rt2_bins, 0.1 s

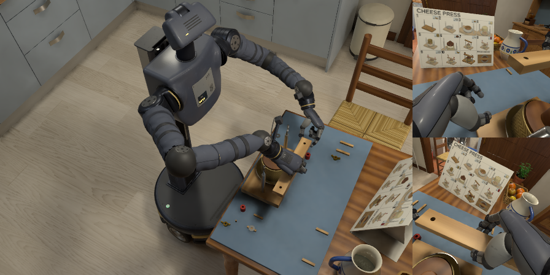R 545 -49 1004, -5 31 -95, 100 8 -2, 34, tips 15 23 124, 24 71 125, 6 72 125, -10 42 56, -22 42 51. L 517 144 910, 1 -69 -73, -100 1 -2, 18, tips 15 -24 124, 15 -70 125, 6 -43 74, -10 -40 66, -21 -39 59. Base. Camera 842 -858 2295, -40 46 -79, 81 57 -8

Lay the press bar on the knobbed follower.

0 112 137 134 127 127 128 203 128 128 128 128 128 128 128 128 128 128 128 128 128 128 128 129 133 115 130 128 114 202 128 128 128 128 128 128 128 128 128 128 128 128 128 128 128 128 128 128
